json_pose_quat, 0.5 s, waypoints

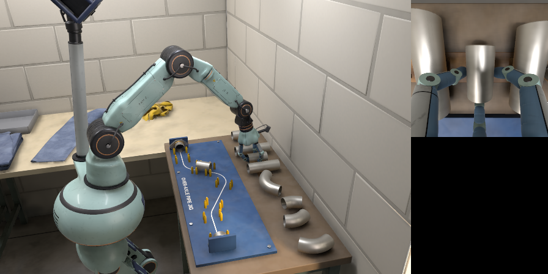R 584 -47 19, 22 -6 -97, -70 -71 -12, 42, tips 0 -31 147, 27 18 146, -21 12 145. Base. Camera -200 -1234 861, 38 80 -46, 90 -44 -4
{"arm": {"position": [0.584, -0.047, 0.019], "rotation": [0.016, -0.917, 0.382, -0.114], "gripper": 0.042, "thumb": [0.000, -0.031, 0.147], "index": [0.027, 0.018, 0.146], "middle": [-0.021, 0.012, 0.145]}, "base": [0.000, 0.000, 0.000]}

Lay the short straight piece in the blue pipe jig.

{"arm": {"position": [0.580, -0.045, 0.050], "rotation": [0.016, -0.924, 0.365, -0.115], "gripper": 0.019, "thumb": [0.000, -0.017, 0.142], "index": [0.014, 0.004, 0.141], "middle": [-0.012, 0.007, 0.141]}}
